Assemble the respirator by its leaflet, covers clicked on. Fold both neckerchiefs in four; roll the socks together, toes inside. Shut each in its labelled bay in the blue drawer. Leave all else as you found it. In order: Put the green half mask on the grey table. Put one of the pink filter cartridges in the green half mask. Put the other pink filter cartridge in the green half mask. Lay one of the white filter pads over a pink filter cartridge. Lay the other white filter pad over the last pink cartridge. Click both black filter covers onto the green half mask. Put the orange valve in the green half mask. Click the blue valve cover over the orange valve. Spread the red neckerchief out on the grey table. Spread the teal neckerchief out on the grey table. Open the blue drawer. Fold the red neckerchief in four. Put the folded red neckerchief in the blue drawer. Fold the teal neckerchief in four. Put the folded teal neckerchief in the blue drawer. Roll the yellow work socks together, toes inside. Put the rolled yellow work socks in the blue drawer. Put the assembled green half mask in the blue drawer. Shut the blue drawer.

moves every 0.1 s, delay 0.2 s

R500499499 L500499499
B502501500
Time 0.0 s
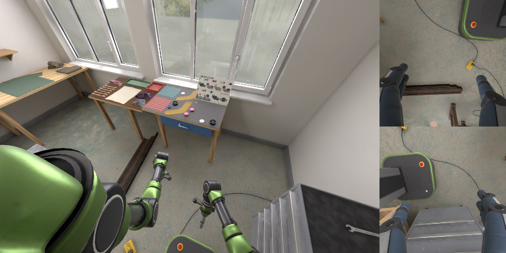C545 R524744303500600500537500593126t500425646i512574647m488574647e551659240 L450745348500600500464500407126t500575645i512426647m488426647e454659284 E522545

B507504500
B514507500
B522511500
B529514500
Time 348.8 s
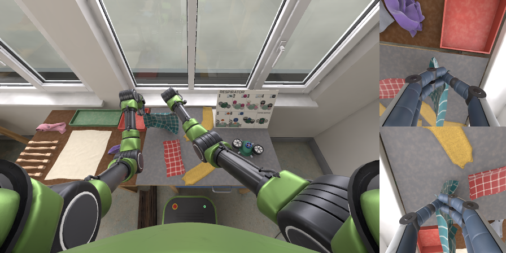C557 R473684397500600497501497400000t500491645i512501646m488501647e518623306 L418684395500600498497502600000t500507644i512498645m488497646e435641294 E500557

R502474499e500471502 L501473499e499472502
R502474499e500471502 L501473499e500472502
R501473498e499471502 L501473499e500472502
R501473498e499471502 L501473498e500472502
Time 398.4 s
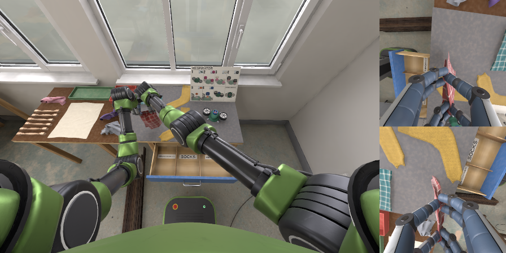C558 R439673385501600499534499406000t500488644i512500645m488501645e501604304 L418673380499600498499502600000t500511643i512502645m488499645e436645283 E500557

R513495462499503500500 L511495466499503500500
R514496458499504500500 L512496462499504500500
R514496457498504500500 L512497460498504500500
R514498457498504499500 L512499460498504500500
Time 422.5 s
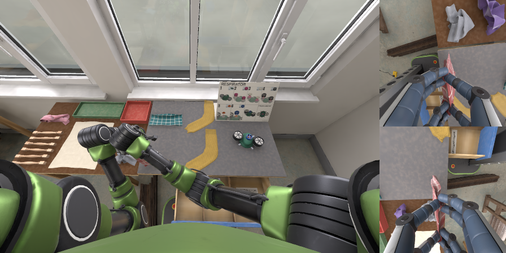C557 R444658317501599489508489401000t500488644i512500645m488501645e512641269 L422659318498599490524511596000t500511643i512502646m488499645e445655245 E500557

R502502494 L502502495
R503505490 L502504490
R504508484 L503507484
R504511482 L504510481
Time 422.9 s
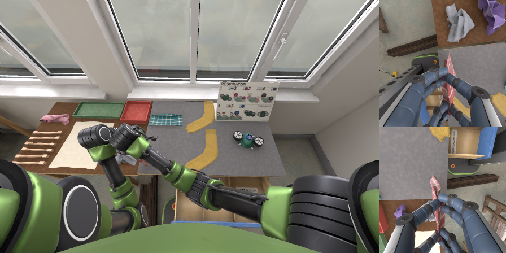C557 R444659316501599489508489401000t500488644i512500645m488501645e512642268 L422659317498599490524511597000t500511643i512502646m488499645e446655243 E500557

R503516487 L503516487
R502520496501500500500 L502520497501500501500
R502521508502500500500 L501521508502500500500
R502519516504500501500 L501519516504500499500
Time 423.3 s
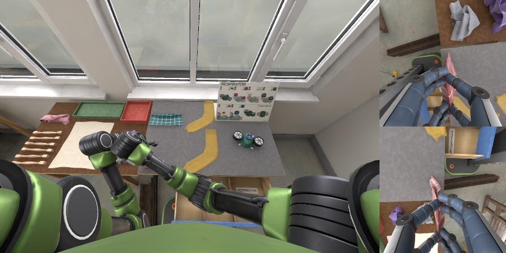C557 R445664312501599490508490401000t500488644i512500645m488501645e515644265 L423664313498599490524510597000t500511643i512502646m488499645e449655236 E500557

R502517520505500501500 L502517520505500499500
R502516520506500501500 L502516520506500499500
R502515520507500501500 L502515520507500499500
R502515521507500501500 L501515520507500499500
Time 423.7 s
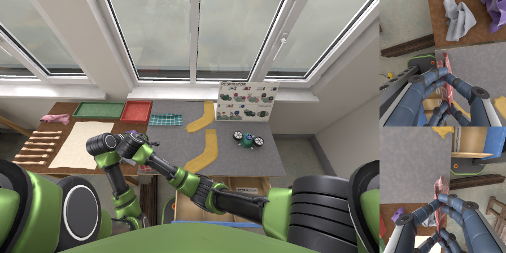C557 R445671318500600494508494401000t500488644i512500645m488501645e517645265 L423671319499600494524506597000t500511643i512502646m488499645e450655235 E500557

R502516521507500501500 L501516521507500499500
R502516521506500500500 L501516521506500499500
R502517520506500500500 L501516521506500498500
R502516520507500501500 L501516520507500498500
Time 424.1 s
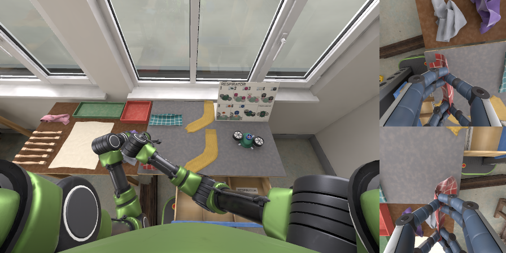C557 R445676326500600502508502400000t500488644i512500645m488501645e518645266 L423676327500600502524498597000t500511643i512502646m488499645e449655235 E500557

R502516520507500501500 L502516520507500499500
R502516520507500501500 L502516520507500499500
R502516521507500501500 L502516521507500499500
R502516521507500501500 L501516521507500498500
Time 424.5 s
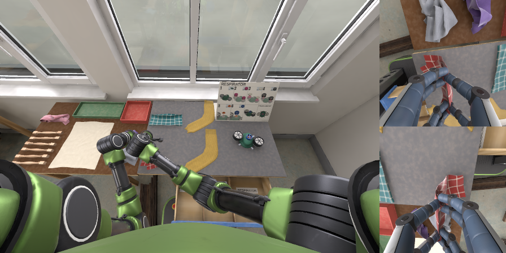C557 R445682333500600509508509401000t500488644i512500645m488501645e520645267 L424682334502600509524491597000t500511643i512502646m488499645e449655236 E500557

R502516521507500501500 L501516521506500499500
R502516520506500501500 L501516520506500499500
R502516520506500501500 L501516520507500499500
R501516520506500501500 L501516520507500498500
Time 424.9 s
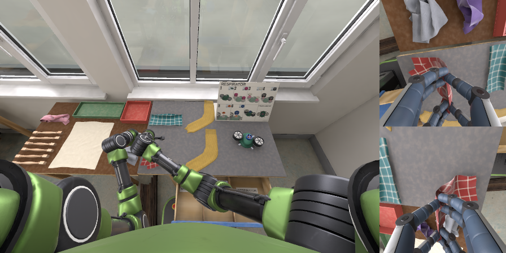C557 R446688341499599517508517402000t500488644i512500645m488501645e520645268 L424688342504599516524484596000t500511643i512502646m488499645e448655238 E500557

R501516520507500501500 L501516520507500498500
R502517521506500501500 L501516521506500499500
R502517521506500501500 L501516521505500499500
R502517521505500501500 L501516521505500499500
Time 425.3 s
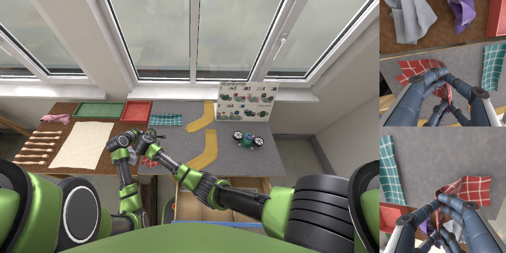C557 R446694348498597523508523403000t500488644i512500645m488501645e519645269 L424694349506597523524476594000t500511643i512502646m488499645e447655240 E500557

R501516520505500501500 L501516520505500499500
R502516521505500501500 L501516520505500499500
R502516520505500500500 L501516521505500499500
R502516520505500500500 L502516521505500499500
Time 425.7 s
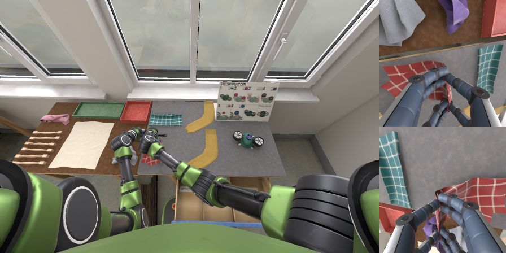C557 R446700356497596529508529405000t500488644i512500645m488501645e518643272 L424700357507596528523471593000t500511643i512502646m488499645e446655243 E500557

R501516520505500501500 L501516521505500499500
R502516521505500501500 L501516520505500499500
R502517521505500501500 L501517520504500499500
R502516520505500501500 L501516520504500499500
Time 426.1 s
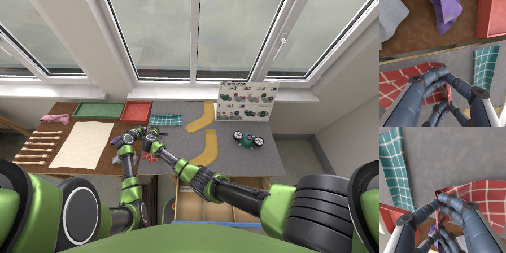C557 R446706363497594534508534406000t500488644i512500645m488501645e516641276 L425706364509594533523466591000t500511643i512502646m488499645e444655248 E500557

R502515518504500501500 L501515519504500499500
R502513516504500500500 L501512517504500500500
R502510514503500500500 L501510513504500500500
R501507510 L501507510
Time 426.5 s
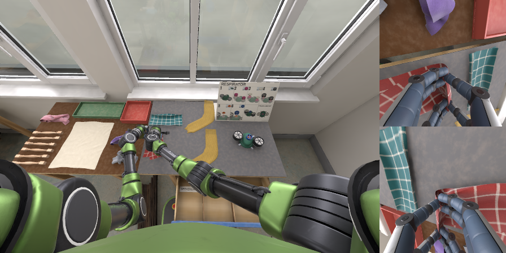C557 R446711370497592538507539408000t500488644i512500645m488501645e512637280 L425711371510592537523462590000t500511643i512502646m488499645e442655253 E500557

R501503505 L501504505
R501501501501500501500
hold
hold
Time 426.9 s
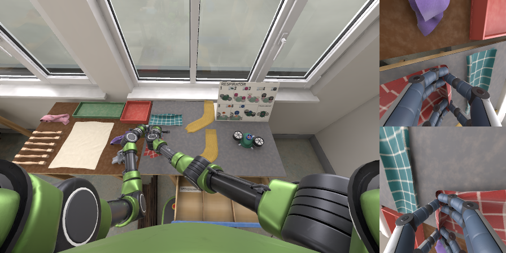C557 R446713375497592540507540409000t500488644i512500645m488501645e509634284 L425713375510592539523460589000t500511643i512502646m488499645e441655256 E500557

R501499499
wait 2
R502500501t500516493i500489494m500490494 L501500501501499499500t500486494i500511494m500509495
R502501502t500506497i500501498m500501498 L501501502t500496498i500498498m500498498
R502501503t500495501i500515501m500514501 L501502503t500506502i500484501m500486501
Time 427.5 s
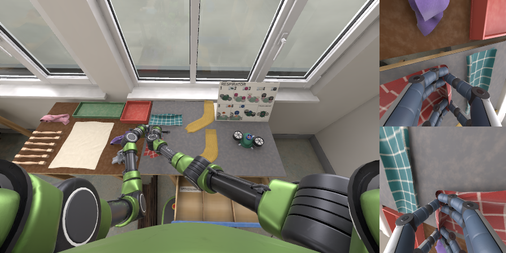C557 R447714373496591540507540409000t500488644i512501646m488501645e510634283 L425713374510591540522459589000t500511643i512501646m488498645e442655255 E500557

R502501503t500490502i500519501m500518501 L501502503500500500500t500511502i500479501m500483501
R502501505t500488502i500519501m500518501 L501501505499500500500t500513503i500480501m500484502
R501501508499499499500t500494501i500510501m500510501 L502500508498500500500t500507501i500489500m500491501
R501500512498500499500i500503500m500503500 L502499511497500501500t500502500i500496500
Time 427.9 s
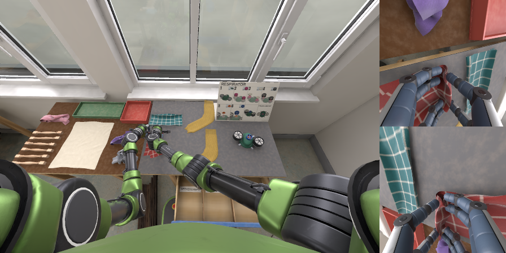C557 R447714375496591540507540409019t500481645i512517646m488517646e509632285 L425714375510591540522459589019t500519645i512483646m488483646e441654257 E500557

R501499515497500499500 L502499514m500499500
R501497516498500500500m500499500 L501497517t500499500i500501500
R501494514e483466525 L501495516499500500500
R502488511e499493508 L501488512
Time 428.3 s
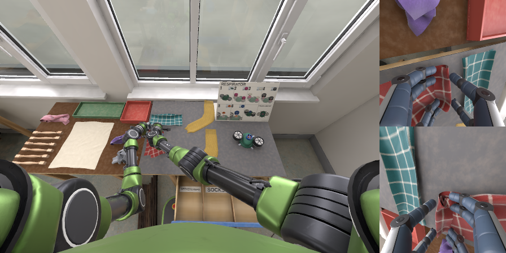C557 R447715380497592538508538408024t500479645i512520646m488520646e504624292 L425715380510592537522462590025t500521645i512479646m488480646e440654262 E500557

R502481507 L501482507
R502474502499500500500 L501474501
R502466492498500500500 L501466493499500501500
R501460484497500500500 L500461485497500501500
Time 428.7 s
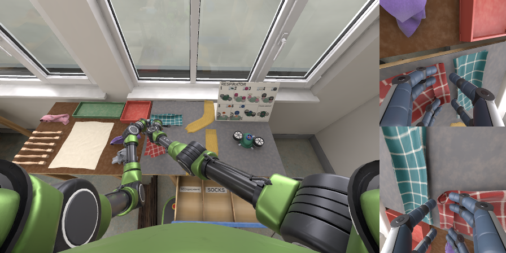C557 R447708384497593537508537408024t500479645i512520646m488520646e505625293 L426708384510593536523462590024t500521645i512480646m488480646e439653265 E500557

R501465482497500500500 L500466484497500501500
R501478488
L500491495
hold
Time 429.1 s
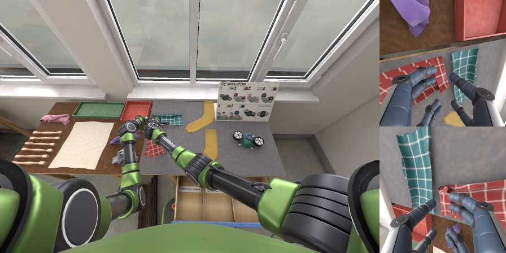C557 R447699380497594535507535407024t500479645i512520646m488520646e511634286 L425699381509594534523465591024t500521645i512480646m488480646e440654262 E500557

hold
L501499499
R502498499 L502499497499501500500t500501500i500499500
R506497499 L503499490498504501500
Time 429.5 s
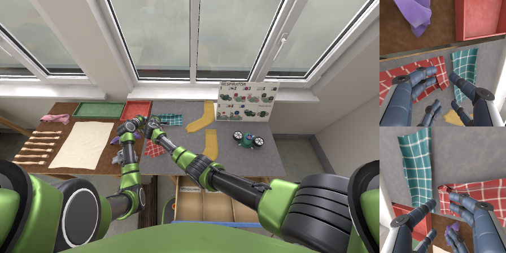C557 R447698380498594534507534406024t500479645i512520646m488520646e511634286 L425698380509594534523465591024t500521645i512480646m488480646e440654262 E500557

R511496499 L504499482497508502500
R517495500 L504499473495512503500
R521494501 L505499466494516503500
R524493501500501500500 L506498461493518504500
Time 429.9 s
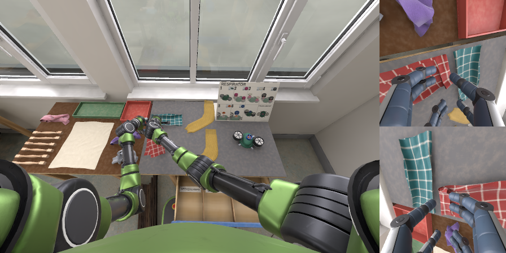C557 R450698380498594534507534406024t500479645i512520646m488520646e514636285 L426698376510595530530469590025t500522645i512479646m488480646e440654260 E500557

R526493501 L507499459492519504500
R526492502500501500500 L508499459492520504500
R526493503500501500500 L508501460492520504500
R526492504499501500500 L509503462493520504500
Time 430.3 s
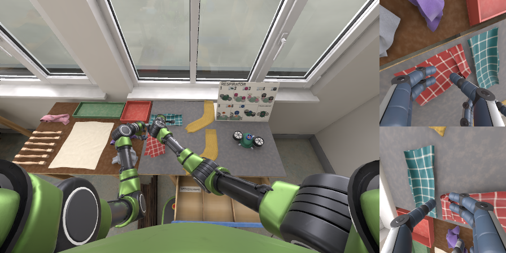C557 R458695379498594534507534406024t500479645i512520646m488520646e520640281 L428698361510597520550478584025t500522645i512479646m488480646e442655254 E500557

R526492505 L510505465494521505500
R525492507498501500500 L512507467495521505500
R525492508498502500500 L512508469496521505500
R524492510498502500500 L513509469496521505500
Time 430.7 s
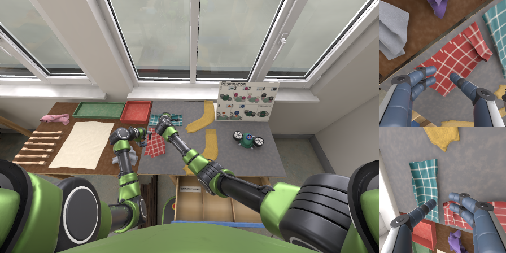C557 R466693381498594533506533406024t500479645i512520646m488520646e525643280 L431700348508599511570487570025t500522645i512479646m488480646e444655249 E500557

R524492511498502500500 L513509469496521505500
R524492511497501500500 L513509469496521505500
R523492512497501500500 L512509470496520505500
R521492512497501500500 L511508473496519504500
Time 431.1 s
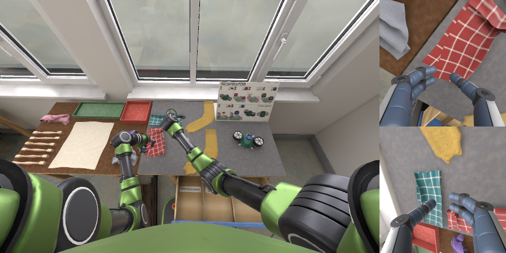C557 R474691385499595530504530405024t500479645i512520646m488520646e528643282 L435703338504600505586494551025t500522645i512479646m488480646e445655244 E500557

R518493511497501500500 L510507476496517504500
R514494508498501500500 L508506480497514503500
R511496506498501500500 L506504485498510502500
R507497503 L504502490499506501500
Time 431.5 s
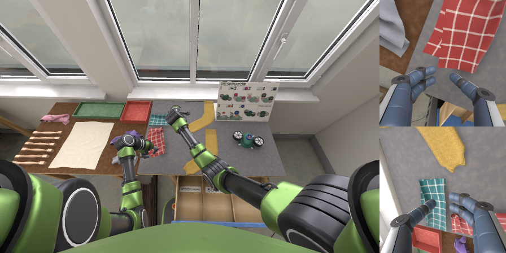C557 R481688389499596527503527404024t500479645i512520646m488520646e529642284 L438706329499600500595501531025t500522645i512479646m488480646e446655241 E500557

hold
hold
hold
L501500500
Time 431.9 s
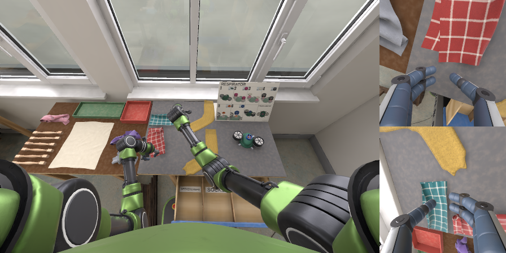C557 R482688390499597526502526403024t500479645i512520646m488520646e529642285 L438707327499600499596501527025t500522645i512479646m488480646e447655240 E500557

L502503501500499500500
L502506503500498500500
L503511506500496500500
L503514508500496500500
L504516509500495500500
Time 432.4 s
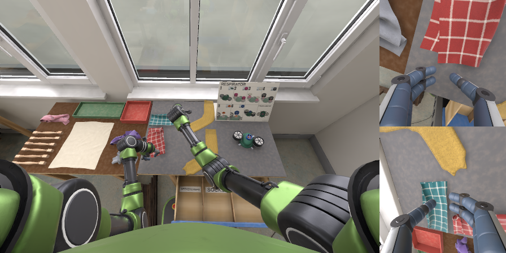C557 R482688390499597526502526403024t500479645i512520646m488520646e529642285 L439709328499600499596501529025t500522645i512479646m488480646e446655240 E500557

L504516509501495500500
L503514508501496501500
L503510505501497501500
L502505503
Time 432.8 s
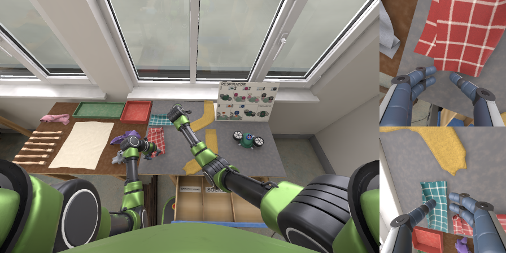C557 R482688390499597526502526403024t500479645i512520646m488520646e529642285 L440714331499600499594501535025t500522645i512479646m488480646e446655242 E500557

hold
hold
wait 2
L501501499
L500502499
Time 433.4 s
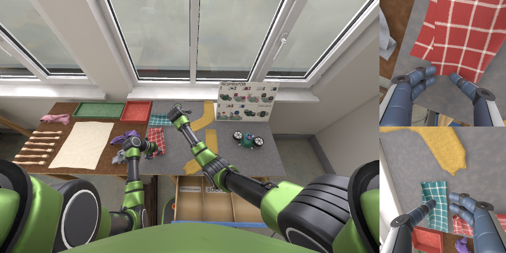C557 R482688390499597526502526403024t500479645i512520646m488520646e529642285 L440716332498600500593502536025t500522645i512479646m488480646e446655242 E500557

L500504499
L500504499
L501504499
L501504499
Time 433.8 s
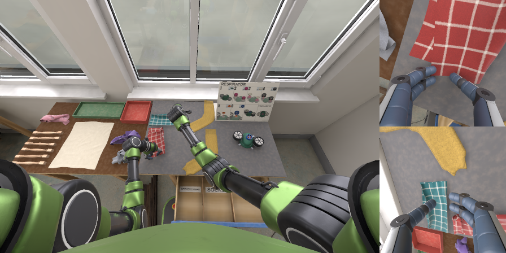C557 R482688390499597526502526403024t500479645i512520646m488520646e529642285 L440717332498600500593502536025t500521645i512479646m488480646e446655242 E500557

hold
Lt500501501
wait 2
Lt500497501i500504500m500505500
L500503498
Lt500497500
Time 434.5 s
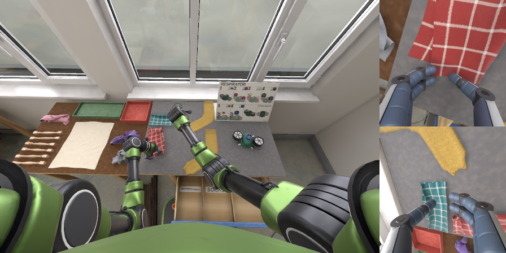C557 R482688390499597526502526403024t500479645i512520646m488520646e529642286 L440717333499600500593501536024t500520645i512479646m488480646e445655243 E500557

L499502498t500496500i500504500m500505500
Li500504500m500505500
L500503498t500497501m500505500
Lt500497501i500504500m500505500
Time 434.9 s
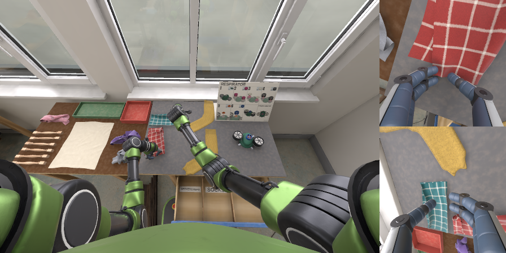C557 R482688390499597526502526403024t500479645i512520646m488520646e529642286 L440717333499600500593501536014t500516645i512484646m488486647e445655243 E500557

Lt500497501i500504501m500505500
Lt500496500i500504500m500505500
Lt500496500i500505500m500505500
Lt500496501i500505500m500505500
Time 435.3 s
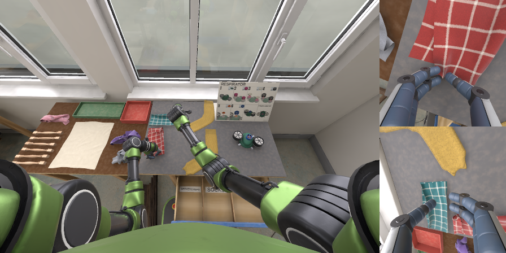C557 R482688390499597526502526403024t500479645i512520646m488520646e529642286 L440717333499600500593501536005t500512645i512488647m488492647e445655243 E500557

Lt500497501i500505500m500505500
Lt500499501i500505500m500505500
L500503498t500501500i500506500
Li500507499
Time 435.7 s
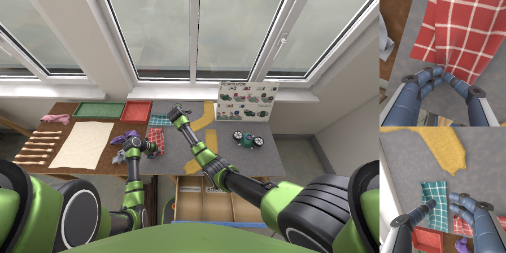C557 R482688390499597526502526403024t500479645i512520646m488520646e529642286 L440717333498600500593501536000t500509646i512492647m488495648e445655243 E500557

Lt500498500i500503499m500503499
L501503498t500490496i500507496m500508496
Lt500482491i500512493m500514492
Lt500479488i500517491m500518490
Lm500515492
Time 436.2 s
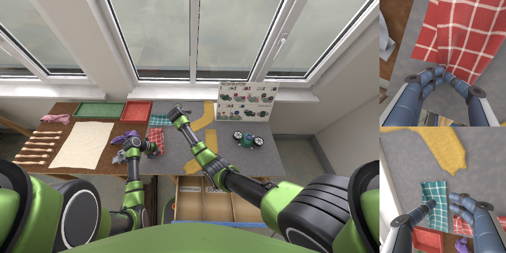C557 R482688390499597526502526403024t500479645i512520646m488520646e529642286 L440717333498600500593502536000t500508645i512495647m488499646e446655243 E500557

Lm500513493
L501502498
L501503498
Lt500481490
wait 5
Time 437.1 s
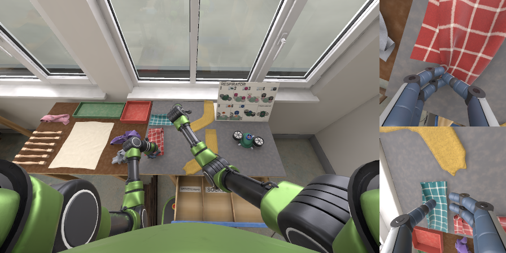C557 R482688390499597526502526403024t500479645i512520646m488520646e529642286 L440717333498600500593502536000t500506644i512495646m488502645e446655243 E500557

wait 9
L500501498499500499500
L499497499499501499500
L497493500499502499500
L496489501500503499500
L496487502500503499500
L495487502500504499500
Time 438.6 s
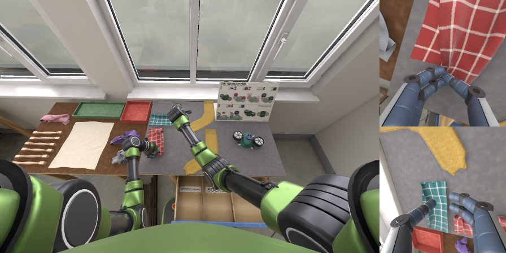C557 R482688390499597526502526403024t500479645i512520646m488520646e529642285 L439716333499600500594501534000t500506644i512495646m488502645e445655243 E500557

L495489504500505499500
L495492506500505500500
L495495507500506500500
L495497507500506500500
